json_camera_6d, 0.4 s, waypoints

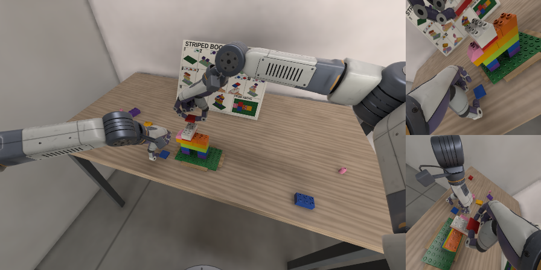R -38 -49 525, -3 76 65, -95 -22 22, 16, tips 17 25 107, 17 67 108, 6 45 63, -10 42 56, -22 41 51. L -150 58 601, 0 70 71, -39 66 -65, 30, tips 16 -16 107, 16 -78 108, 6 -44 74, -10 -40 66, -21 -39 59. Base. Head -2 46. Camera 1245, 0 -70 -71
{"right": {"position": [-0.038, -0.049, 0.525], "rotation": [-0.316, 0.611, -0.726, -0.948, -0.224, 0.224], "gripper": 0.016, "thumb": [0.017, 0.025, 0.107], "index": [0.017, 0.067, 0.108], "middle": [0.006, 0.045, 0.063], "ring": [-0.010, 0.042, 0.056], "little": [-0.022, 0.041, 0.051]}, "left": {"position": [-0.150, 0.058, 0.601], "rotation": [0.921, 0.278, -0.273, -0.389, 0.657, -0.646], "gripper": 0.030, "thumb": [0.016, -0.016, 0.107], "index": [0.016, -0.078, 0.108], "middle": [0.006, -0.044, 0.074], "ring": [-0.010, -0.040, 0.066], "little": [-0.021, -0.039, 0.059]}, "base": [0.000, 0.000, 0.000], "head": [-0.034, 0.796]}

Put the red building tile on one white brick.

{"right": {"position": [-0.039, -0.038, 0.538], "rotation": [-0.317, 0.613, -0.723, -0.948, -0.230, 0.221], "gripper": 0.001, "thumb": [0.017, 0.031, 0.104], "index": [0.018, 0.060, 0.105], "middle": [0.006, 0.045, 0.063], "ring": [-0.010, 0.041, 0.057], "little": [-0.021, 0.041, 0.052]}, "left": {"position": [-0.150, 0.058, 0.601], "rotation": [0.919, 0.282, -0.275, -0.393, 0.657, -0.643], "gripper": 0.031, "thumb": [0.015, -0.016, 0.107], "index": [0.016, -0.079, 0.108], "middle": [0.006, -0.044, 0.074], "ring": [-0.010, -0.041, 0.065], "little": [-0.021, -0.039, 0.059]}, "base": [0.000, 0.000, 0.000], "head": [-0.040, 0.795]}
